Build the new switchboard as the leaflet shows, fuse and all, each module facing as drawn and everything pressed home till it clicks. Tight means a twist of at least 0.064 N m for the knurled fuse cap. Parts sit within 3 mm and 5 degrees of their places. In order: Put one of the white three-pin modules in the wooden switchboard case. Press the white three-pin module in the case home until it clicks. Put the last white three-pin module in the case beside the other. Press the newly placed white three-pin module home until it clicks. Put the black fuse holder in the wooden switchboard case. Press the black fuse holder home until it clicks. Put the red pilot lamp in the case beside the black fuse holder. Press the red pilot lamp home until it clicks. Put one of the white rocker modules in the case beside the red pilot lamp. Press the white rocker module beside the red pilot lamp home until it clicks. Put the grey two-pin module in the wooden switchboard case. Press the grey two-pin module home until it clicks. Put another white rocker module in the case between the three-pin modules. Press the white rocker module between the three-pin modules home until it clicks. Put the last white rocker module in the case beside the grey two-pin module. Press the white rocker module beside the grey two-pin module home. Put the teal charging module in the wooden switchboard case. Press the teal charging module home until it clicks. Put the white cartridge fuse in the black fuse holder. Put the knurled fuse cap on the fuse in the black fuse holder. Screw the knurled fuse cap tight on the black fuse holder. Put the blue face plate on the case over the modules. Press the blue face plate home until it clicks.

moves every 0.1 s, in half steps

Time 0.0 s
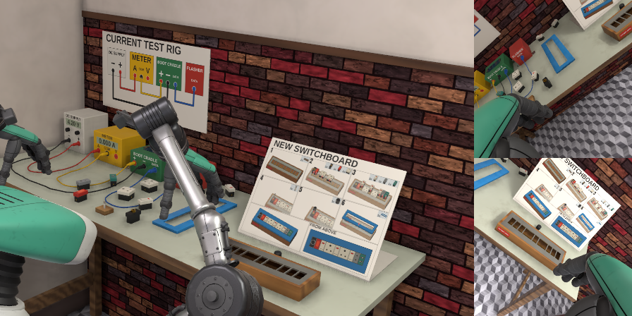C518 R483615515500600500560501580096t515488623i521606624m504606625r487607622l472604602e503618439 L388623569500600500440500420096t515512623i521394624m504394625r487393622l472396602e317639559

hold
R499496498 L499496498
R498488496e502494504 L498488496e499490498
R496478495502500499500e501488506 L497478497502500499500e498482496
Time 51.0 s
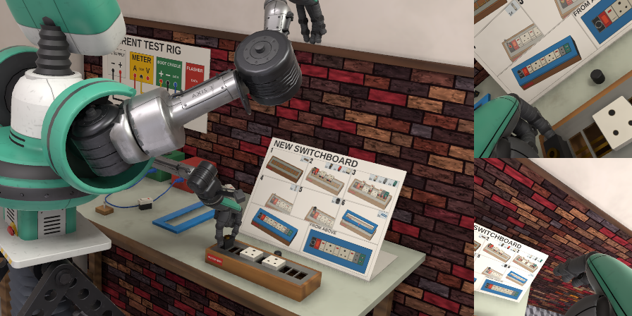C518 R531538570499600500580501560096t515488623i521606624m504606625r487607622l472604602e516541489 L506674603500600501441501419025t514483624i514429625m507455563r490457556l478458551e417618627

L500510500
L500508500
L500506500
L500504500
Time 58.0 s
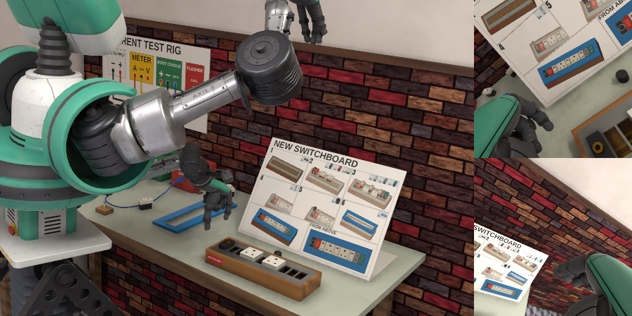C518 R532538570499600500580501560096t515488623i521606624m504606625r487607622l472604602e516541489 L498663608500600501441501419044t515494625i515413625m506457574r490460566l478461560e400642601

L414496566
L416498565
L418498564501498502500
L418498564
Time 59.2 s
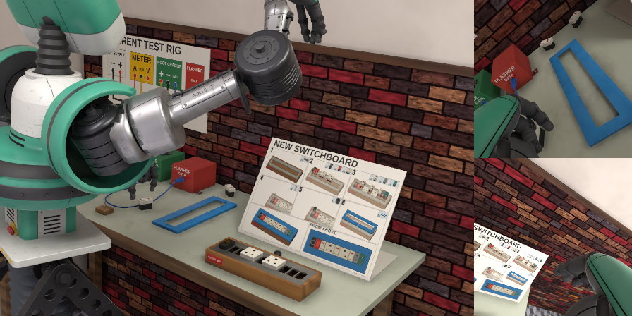C518 R531538570499600500580501560096t515488623i521606624m504606625r487607622l472604602e516541489 L440663652500600500445500417044t515494625i515413625m506457574r490460566l478461560e344626611

L419498566
L419498566502498499500
L417500567
L417500567500498500500e465474477
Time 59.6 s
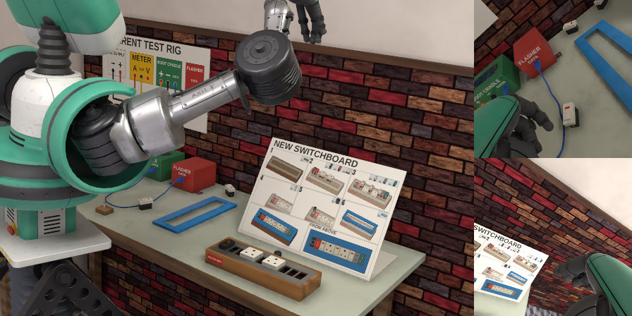C518 R531538570499600500580501560096t515488623i521606624m504606625r487607622l472604602e516541489 L422663666501600500445501416044t515494625i515413625m506457574r490460566l478461560e333619604

L417500567e471474485
L419500566501498502500e476480487
L419500566e481484489
L417498567500498500500e486484494
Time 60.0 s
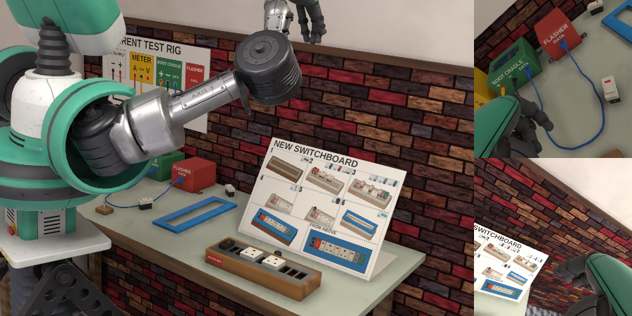C518 R531538570499600500580501560096t515488623i521606624m504606625r487607622l472604602e516541489 L403663679500600500446500416044t515494625i515413625m506457574r490460566l478461560e328615602

L423508562e490488498
L437526553e496494502
L457538536503498501500e501500502
L481538516
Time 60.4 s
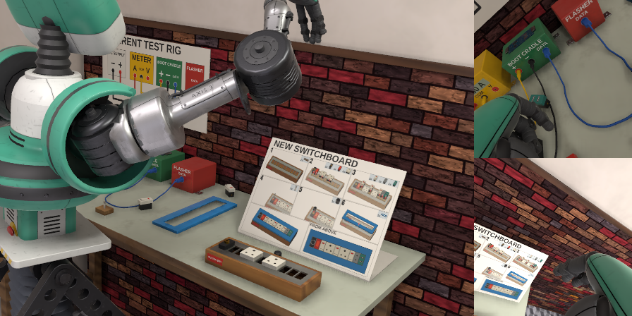C518 R531538570500600500580501560096t515488623i521606624m504606625r487607622l472604602e516541489 L389668690500600500447500415044t515494625i515413625m506457574r490460566l478461560e327613602

L497528504
L502512499500500500500
hold
hold
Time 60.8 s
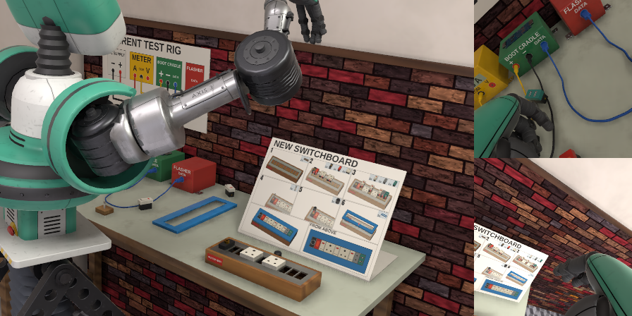C518 R531538570499600500580501560096t515488623i521606624m504606625r487607622l472604602e516541489 L389671690500600500447500415044t515494625i515413625m506457574r490460566l478461560e328614602

hold
L490504498500498500500
L484508499
L488506499
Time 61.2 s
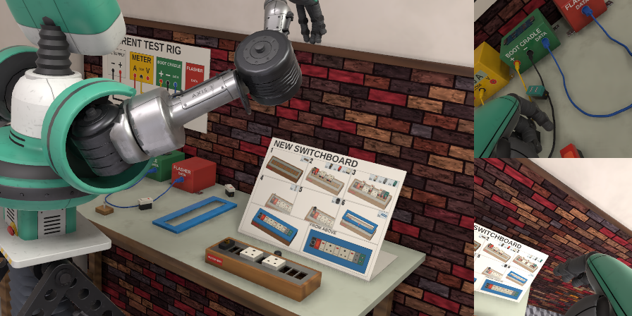C518 R531538570499600500580501560096t515488623i521606624m504606625r487607622l472604602e516541489 L386672690500600500448500414044t515494625i515413625m506457574r490460566l478461560e327614601

hold
hold
hold
L499518498t500497499i500506500
L499534498
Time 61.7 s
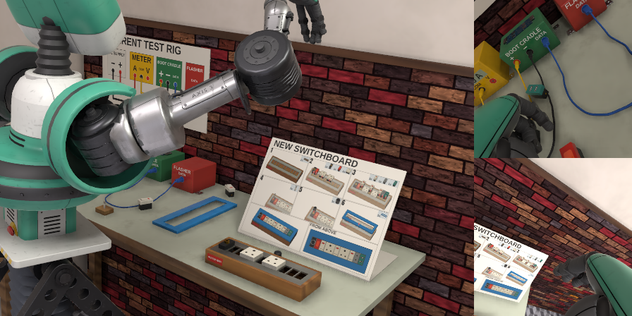C518 R531538570499600500580501560096t515488623i521606624m504606625r487607622l472604602e516541489 L386674690500600500448500415042t515493625i515414625m506457574r490460566l478461560e327614600

L498538501t500497500i500506500
L498534501t500495500i500505500
L500526500i500505500
L500516500t500496500i500505500
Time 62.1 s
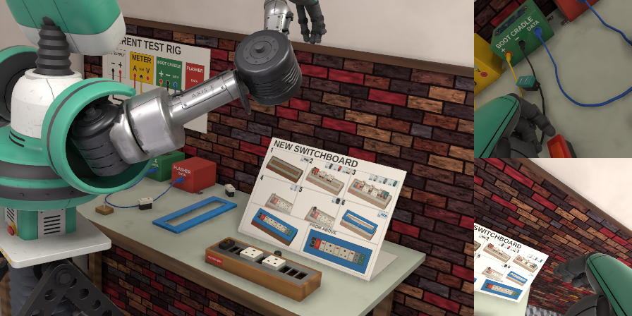C518 R531538570500600500580501560096t515488623i521606624m504606625r487607622l472604602e516541489 L386681690500600500448500415033t515487624i515422625m506457574r490460566l478461560e329616600

Lt500496500i500505500
L500502500t500496500i500505500
Lt500496500i500504500
Lt500496500i500504500
Lt501494499i501506499m500500499r500499499
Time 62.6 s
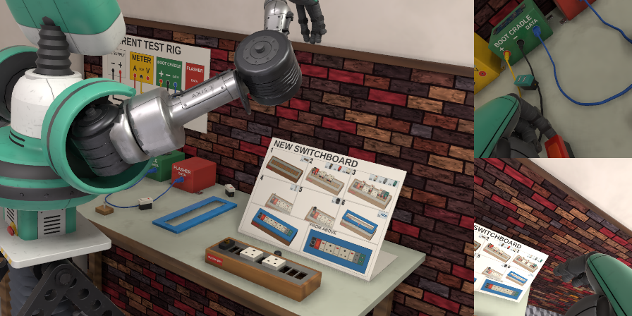C518 R531538570499600500580501560096t515488623i521606624m504606625r487607622l472604602e516541489 L386682690500600500448500415027t515484624i515427625m506457574r490460566l478461560e329617600

Lt501487498i502512497m500500497r500500497l501499498
Lt501481497i502518496
Lt501482497i502517496m500500497r500500497l501499497
L500494500t501481497i502518496m500500497r500500497
L499470498t501481496m500500497r500500497l501500498
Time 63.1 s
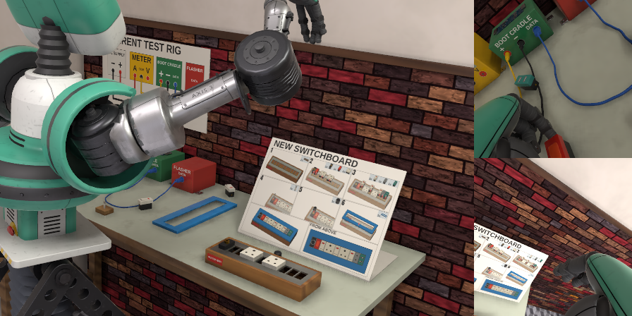C518 R531538570499600500580501560096t515488623i521606624m504606625r487607622l472604602e516541489 L386681690500600500448500415024t515482624i515429625m507456569r490460562l479460556e329616600

L501442497m500500497r500500497l500500498
L505416496498500501500
L509404491m500500497r500499497l500500498
L531414476
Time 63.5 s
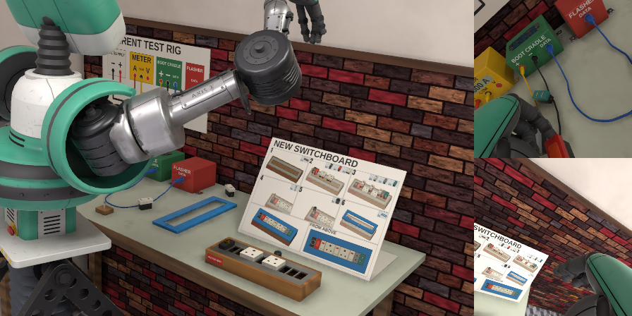C518 R531538570499600500580501560096t515488623i521606624m504606625r487607622l472604602e516541489 L388663689500600500448500414024t515482624i515428625m507456566r490460559l478460554e326613600

L554436456498502501500m500500497r500499498l500499498
L572464443e502496508
L581488437500502500500e505500511
L583498433500502500500m500499499r500499499l500499499
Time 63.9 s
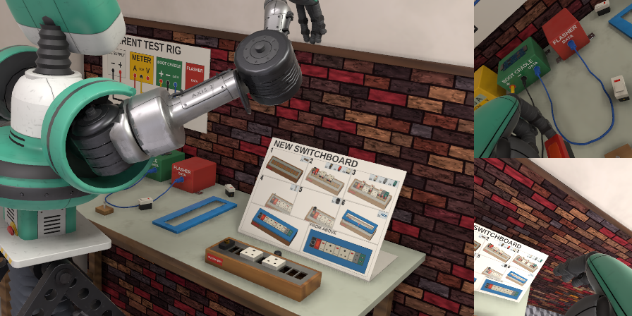C518 R531538570500600500580501560096t515488623i521606624m504606625r487607622l472604602e516541489 L404657677499600500447500415024t515482624i515428625m507456564r490459557l478459552e326612601

L583500433
L583500433500502500500
L583500433r500499499
L584500435498502501500
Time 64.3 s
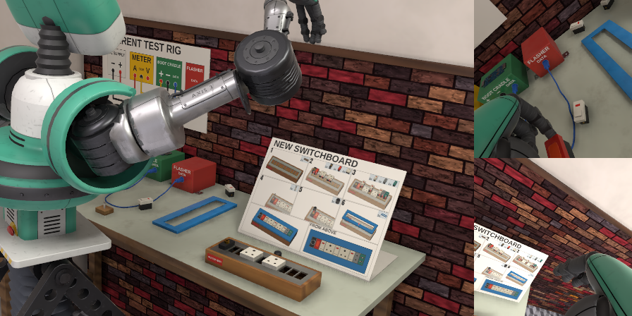C518 R531538570500600500580501560096t515488623i521606624m504606625r487607622l472604602e516541489 L420657665499600500446500416025t515482624i515428625m507455563r490458556l478458551e331615607

L582500436
L582500436499502498500
L581500434
L582500436500502500500
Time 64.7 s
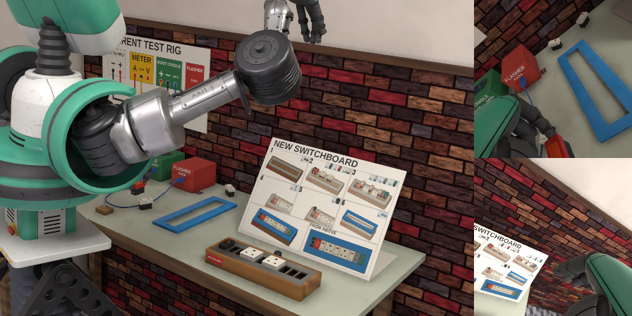C518 R531538570500600500580501560096t515488623i521606624m504606625r487607622l472604602e516541489 L441657650499600500445500416025t515482624i515428625m507455563r490458556l478458551e341618617

L581500437
L582502436
L584502435499502498500
L583500433
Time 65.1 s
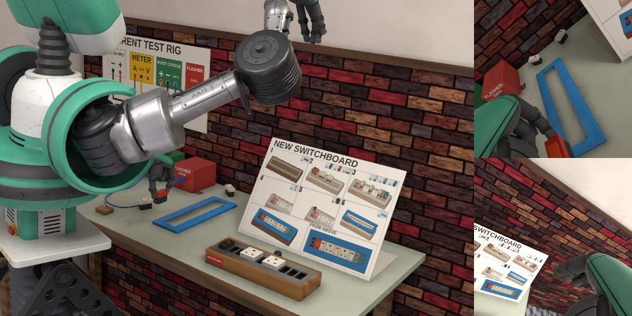C518 R531538570500600500580501560096t515488623i521606624m504606625r487607622l472604602e516541489 L460657636499600500444500417025t515482624i515428625m507455563r490458556l478458551e360628621

L583500433499504498500
L584500435
L584500435
L584500435
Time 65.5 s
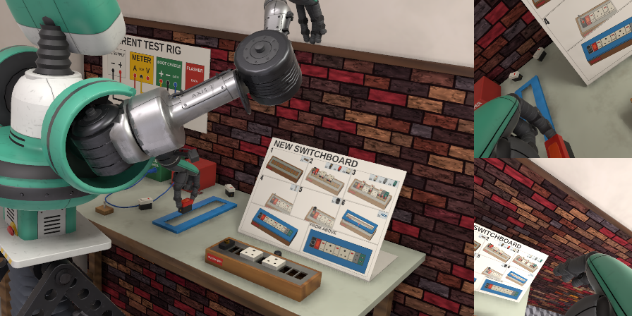C518 R531538570500600500580501560096t515488623i521606624m504606625r487607622l472604602e516541489 L479657622500600500443500418025t515482624i515428625m507455563r490458556l478458551e382636616

L584500435498502501500
L584500435
L584500435e587498469
L583502438499502498500
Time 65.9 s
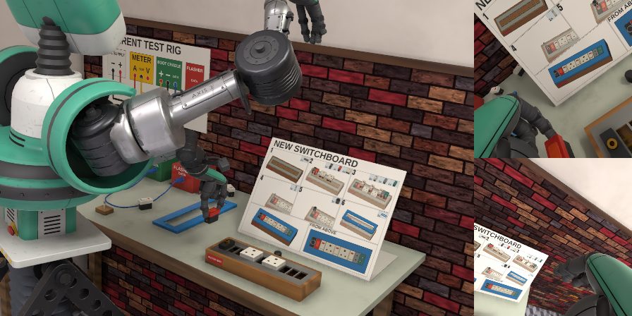C518 R531538570500600500580501560096t515488623i521606624m504606625r487607622l472604602e516541489 L497657609499600500442499419025t515482624i515428625m507455563r490458556l478458551e402638610

L580506439
L564526449
L545544465
L523548484
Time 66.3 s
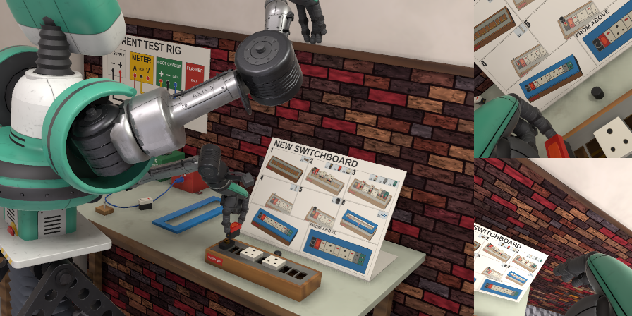C518 R531538570500600500580501560096t515488623i521606624m504606625r487607622l472604602e516541489 L510662600499600500441499419025t515482624i515428625m507455563r490458556l478458551e415637602

L506540495
L498524501
hold
hold
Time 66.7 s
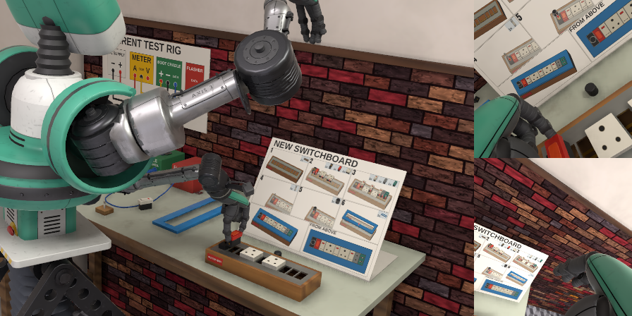C518 R531538570500600500580501560096t515488623i521606624m504606625r487607622l472604602e516541489 L510668599499600499441499419025t515482624i515428625m507455563r490458556l478458551e414638601

hold
L500500500502502499500
L499502498503502496500
L497506499505500496500
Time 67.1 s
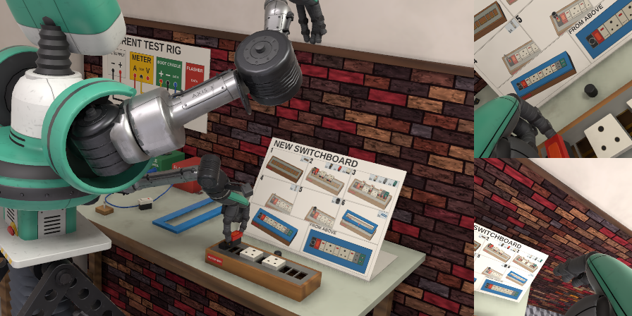C518 R531538570499600500580501560096t515488623i521606624m504606625r487607622l472604602e516541489 L511668599501600501440501420025t515482624i515428625m507455563r490458556l478458551e414638601

L497508499
L500510500
L500510500
L500510500
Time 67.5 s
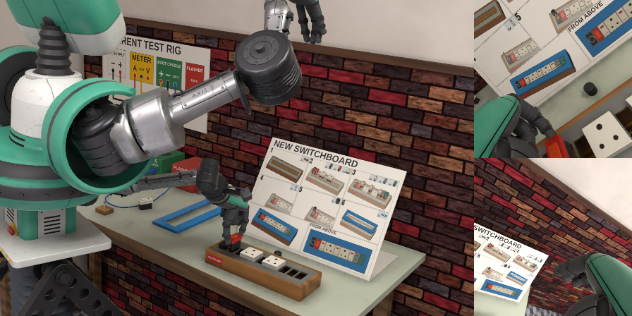C518 R531538570499600500580501560096t515488623i521606624m504606625r487607622l472604602e516541489 L510670599502600502441502419025t515482624i515428625m507455563r490458556l478458551e413638601

L500510500
L500510500
L500510500499500498500
L500510500
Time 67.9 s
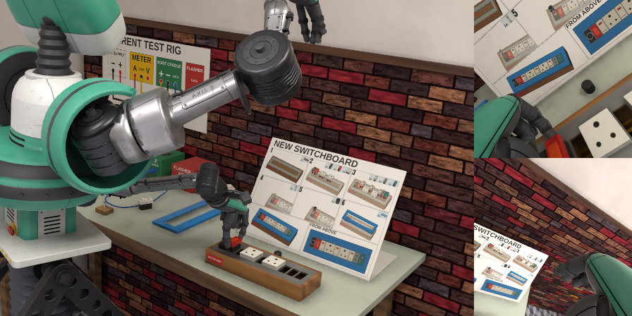C518 R531538570499600500580501560096t515488623i521606624m504606625r487607622l472604602e516541489 L510673599502600502441503419025t515482624i515428625m507455563r490458556l478458551e412639601

L500510500
L500510500
L500510500
L500510500
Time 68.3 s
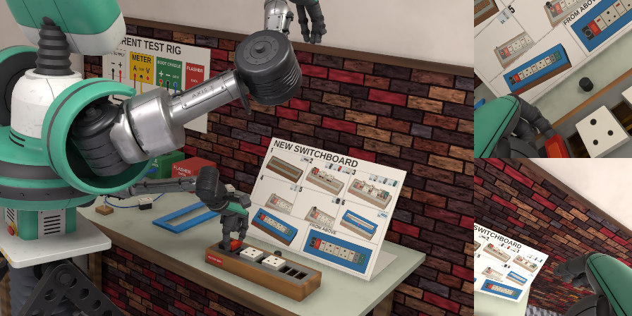C518 R531538570499600500580501560096t515488623i521606624m504606625r487607622l472604602e516541489 L511675599502600502441503419025t515482624i515428625m507455563r490458556l478458551e412639600

hold
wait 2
Lt501491499i501510498
Lt500499500i500501500
L500498500t500501500i500499500
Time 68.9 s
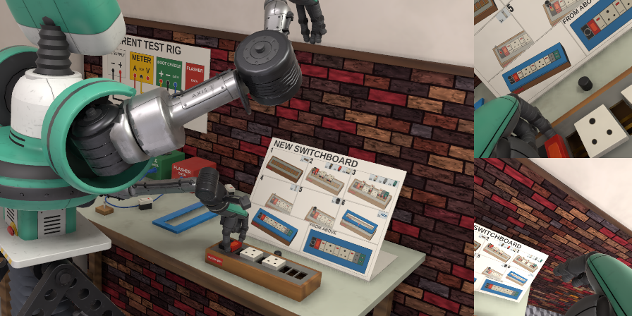C518 R531538570499600500580501560096t515488623i521606624m504606625r487607622l472604602e516541489 L511675599502600502441503419026t515482624i515428625m507455563r490458556l478458551e412639600

L498494501t500501500i500498500
L500486500t500502500i500498500
L500480500t500502500i500498500
L500480500t500505500i500494500m500501504r500500503l501502502e506494508
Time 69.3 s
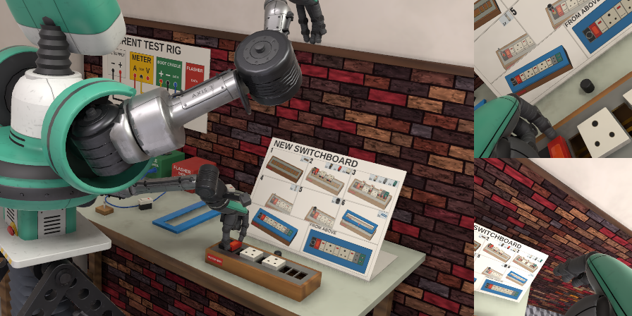C518 R531538570499600500580501560096t515488623i521606624m504606625r487607622l472604602e516541489 L511673599502600502441503419029t515484624i515425625m507455563r490458556l478458551e412639600

L500484500t500503500m500501507r500501504l500501502
L500490500t500501500m500502507r500502507l501502505
Lm500500506
Lm500500504r500500504
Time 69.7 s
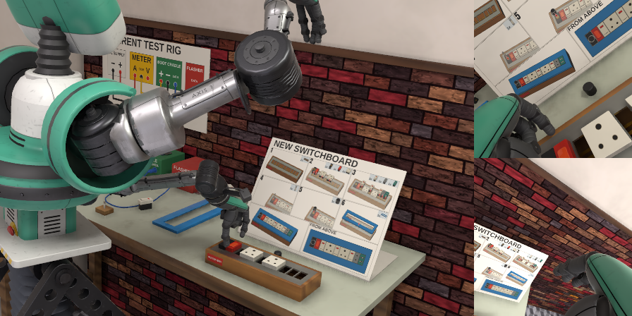C518 R531538570499600500580501560096t515488623i521606624m504606625r487607622l472604602e516541489 L511671599502600502441503419033t515487624i515420625m507457571r490460563l479461556e412638601

Lm500499503r500500502l500500502
Lt500497500i500503500r500500503l500500503
L499500498501500502500t500491500i500509500
L499500498499500503500t500488500i500512500
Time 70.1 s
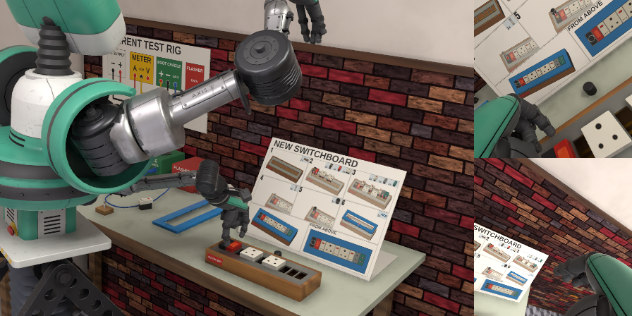C518 R531538570499600500580501560096t515488623i521606624m504606625r487607622l472604602e516541489 L510671599502600502441503419029t515484624i515423626m507456574r490460566l479461559e413638601

L499502498t500489500i500508500
L500502500499500503500t500497500i500506500
L499502498499500503500t500497500
Lt501497499i501506499r500500499
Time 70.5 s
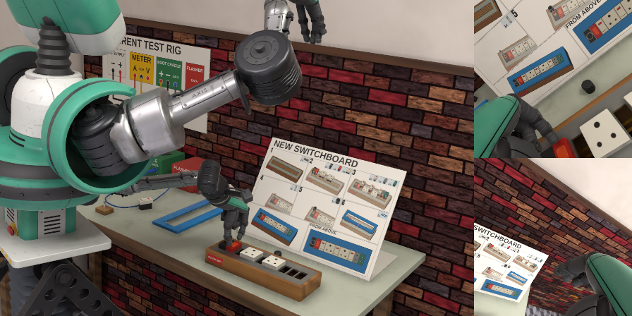C518 R531538570499600500580501560096t515488623i521606624m504606625r487607622l472604602e516541489 L510671599500600501441501419015t515475625i515433626m507456574r490459566l479461560e413638601

L497506499498500501500t500498500i500501500r500501500
L498510501
L500510500
L500510500
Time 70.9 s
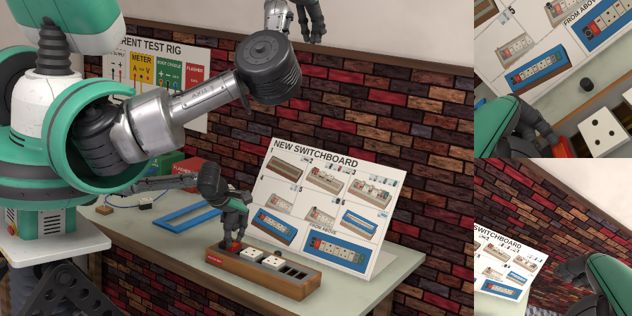C518 R531538570499600500580501560096t515488623i521606624m504606625r487607622l472604602e516541489 L510672599500600500441500419013t515473624i515434625m507456574r490460566l479461560e413638601

L500512500r500499500
L498518501
L498522501
L498526501t501499500
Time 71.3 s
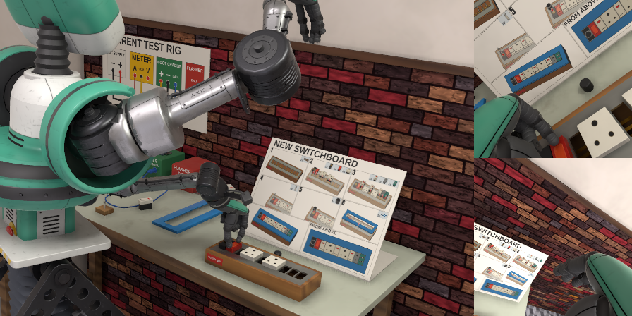C518 R531537570500600500580500560096t515488623i521606624m504606625r487607622l472604602e516541489 L510673599501600500441501419013t515474624i515435625m507456574r490460566l479461560e413638601

L503500501500500500500i500498500
L500500500499500503500
hold
hold
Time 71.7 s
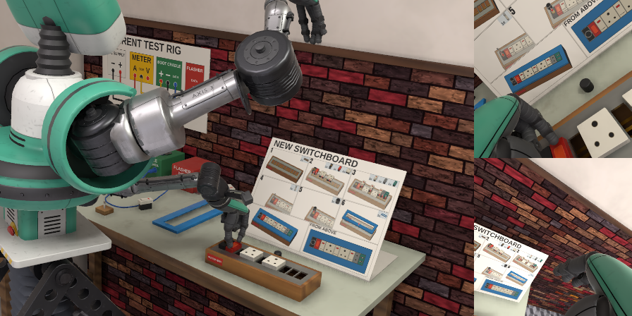C518 R531538570499600500580501560096t515488623i521606624m504606625r487607622l472604602e516541489 L511673599500600500441500419013t515473625i515434625m507456574r490459566l479461560e413638601

Lt500499500
hold
L498500501t500502500i500498501
L495480503t500509500i500491501
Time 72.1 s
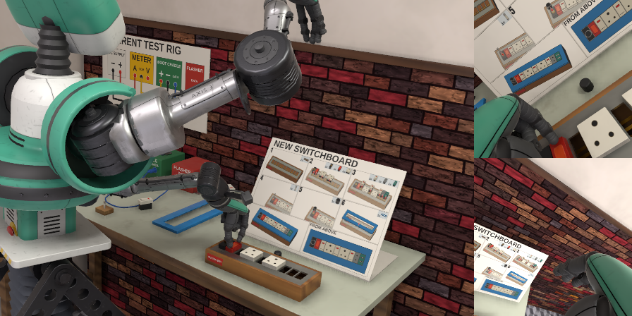C518 R531538570500600500580501560096t515488623i521606624m504606625r487607622l472604602e516541489 L510673599500600500441500419013t515473625i515433625m507456574r490459566l479461560e413638601

L491454509501502502500t500514500i500484500
L475448530500504500500t500516500i500483500
L454462556498508501500t500513500i500488500
L440480573498510501500i500494500
